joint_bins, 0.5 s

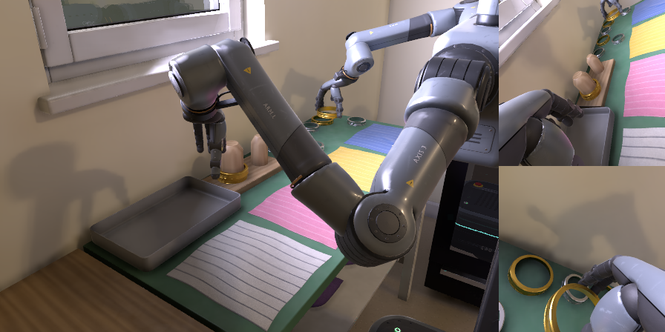R joints 46 95 -56 115 -124 59 -109, 525 -337 889, 1 -1 -100, 92 -40 2, 83, tips 16 -1 124, 28 98 125, 6 98 125, -13 42 57. L joints 1 56 29 120 92 -98 -30, 448 392 1005, 0 0 -100, -60 80 -1, 96, tips 17 13 122, 29 -106 123, 6 -107 125, -18 -107 121. Torso joints 611. Base. Camera -34 967 1344, 52 -74 -43, -83 -56 -3

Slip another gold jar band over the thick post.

166 83 123 131 122 174 139 179 128 128 128 128 128 128 128 128 128 128 128 128 128 128 128 128 128 128 129 255 128 128 128 128 128 128 128 128 128 128 128 128 127 128 128 128
